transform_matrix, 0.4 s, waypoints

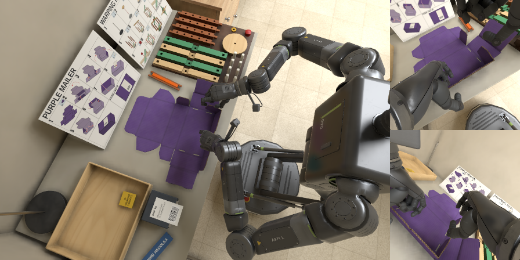R 457 -67 157, 38 24 -89, 83 33 44, 22, tips 17 21 106, 17 72 107, 6 44 75, -10 40 66, -22 39 59. L 400 30 68, -21 -32 -92, -97 15 17, 29, tips 16 -15 108, 16 -75 108, 6 -44 74, -10 -42 64, -21 -39 59. Base. Camera 400 316 999, 9 -30 -95, -95 -30 0
right matrix: -0.397 0.834 0.383 0.457 0.915 0.326 0.238 -0.067 0.074 0.444 -0.893 0.157; gripper: 0.022; thumb: 0.017 0.021 0.106; index: 0.017 0.072 0.107; middle: 0.006 0.044 0.075; ring: -0.010 0.040 0.066; little: -0.022 0.039 0.059
left matrix: -0.082 -0.975 -0.209 0.400 -0.935 0.148 -0.322 0.030 0.344 0.169 -0.924 0.068; gripper: 0.029; thumb: 0.016 -0.015 0.108; index: 0.016 -0.075 0.108; middle: 0.006 -0.044 0.074; ring: -0.010 -0.042 0.064; little: -0.021 -0.039 0.059
base: 0.000 0.000 0.000

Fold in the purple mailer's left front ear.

right matrix: -0.335 0.903 0.269 0.434 0.925 0.260 0.278 -0.046 0.181 0.342 -0.922 0.128; gripper: 0.014; thumb: 0.017 0.027 0.105; index: 0.018 0.064 0.105; middle: 0.006 0.044 0.072; ring: -0.010 0.040 0.063; little: -0.021 0.039 0.057
left matrix: -0.247 -0.960 -0.132 0.396 -0.925 0.274 -0.263 0.059 0.288 0.057 -0.956 0.086; gripper: 0.027; thumb: 0.016 -0.017 0.106; index: 0.016 -0.076 0.107; ring: -0.010 -0.040 0.066
